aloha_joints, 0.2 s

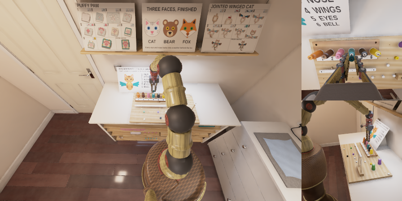R joints 21 32 24 73 0 51 10, 663 -246 1028, -1 0 -100, -51 -86 0, 17. Torso joints 328. Base. Camera 45 151 1812, 52 -30 -80, -50 -87 0
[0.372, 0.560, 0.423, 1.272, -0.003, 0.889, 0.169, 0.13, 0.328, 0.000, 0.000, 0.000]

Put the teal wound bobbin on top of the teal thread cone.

[0.372, 0.562, 0.425, 1.272, -0.002, 0.884, 0.168, 0.00, 0.328, 0.000, 0.000, 0.000]
